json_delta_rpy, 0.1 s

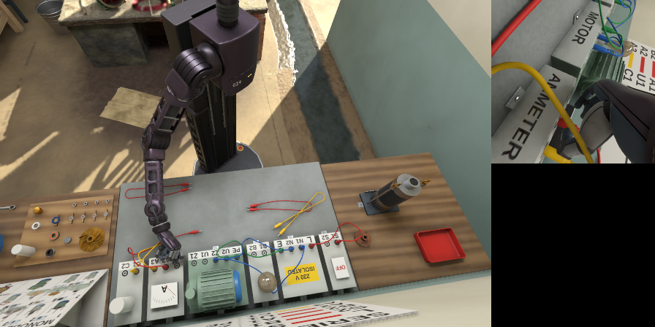R 370 -594 71, 48 -79 -40, 86 51 1, 22, tips 13 16 91, 13 63 92, 6 37 60, -8 35 53, -18 33 48. Base. Camera 598 -461 1026, -31 33 -89, 68 73 3

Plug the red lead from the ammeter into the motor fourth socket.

{"arm": {"position": {"x": -5.4, "y": 10.2, "z": 5.2}, "rotation": {"roll": 6.0, "pitch": -0.7, "yaw": -0.9}, "ring": {"ring_x": 0.0, "ring_y": -0.1, "ring_z": 1.1}}}
